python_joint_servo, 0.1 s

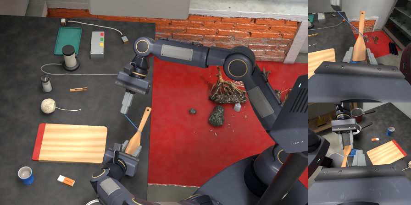R joints -22 59 14 50 21 81 89, 493 176 1065, -39 66 -65, 86 50 0, 0. L joints 76 18 49 125 47 45 51, 399 210 980, 44 -76 -47, -86 -50 1, 39. Torso joints 495. Camera -174 599 2309, 42 -35 -83, -59 -80 3
right.servo_j([-0.388, 1.033, 0.237, 0.874, 0.368, 1.410, 1.555])
right.gripper.move(0.000)
left.servo_j([1.326, 0.319, 0.864, 2.184, 0.816, 0.779, 0.891])
left.gripper.move(0.039)
torso.move(0.495)

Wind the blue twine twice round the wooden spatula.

right.servo_j([-0.346, 1.138, 0.225, 0.790, 0.357, 1.417, 1.491])
left.servo_j([1.327, 0.319, 0.864, 2.185, 0.816, 0.780, 0.890])
left.gripper.move(0.029)
